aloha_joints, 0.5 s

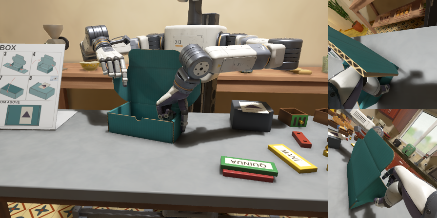R joints 81 39 -72 96 92 -49 -5, 595 -30 141, 10 29 -95, 50 82 30, 42, tips 14 7 125, 15 85 126, 7 44 74, -10 40 66, -21 39 59. L joints 87 39 -90 80 114 -76 -69, 567 163 22, 6 15 -99, 27 95 16, 23, tips 15 -20 125, 15 -74 125, 6 -44 75, -10 -40 66, -22 -39 60. Torso joints 579. Base. Camera 1151 444 287, -83 -46 -31, -49 87 1
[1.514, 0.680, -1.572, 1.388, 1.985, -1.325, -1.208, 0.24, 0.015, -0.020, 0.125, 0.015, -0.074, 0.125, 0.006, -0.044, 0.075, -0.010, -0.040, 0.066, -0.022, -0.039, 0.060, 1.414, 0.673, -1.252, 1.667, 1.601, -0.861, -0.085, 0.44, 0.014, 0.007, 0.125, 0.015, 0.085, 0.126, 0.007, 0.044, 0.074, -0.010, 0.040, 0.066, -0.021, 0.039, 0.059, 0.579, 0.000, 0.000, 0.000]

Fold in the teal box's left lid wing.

[1.501, 0.668, -1.595, 1.378, 1.957, -1.320, -1.208, 0.09, 0.014, -0.031, 0.123, 0.015, -0.080, 0.126, 0.006, -0.044, 0.075, -0.010, -0.040, 0.066, -0.021, -0.039, 0.060, 1.394, 0.623, -1.224, 1.594, 1.696, -0.886, -0.199, 0.27, 0.017, 0.014, 0.125, 0.015, 0.086, 0.125, 0.007, 0.044, 0.074, -0.010, 0.040, 0.065, -0.021, 0.039, 0.059, 0.578, 0.000, 0.000, 0.000]
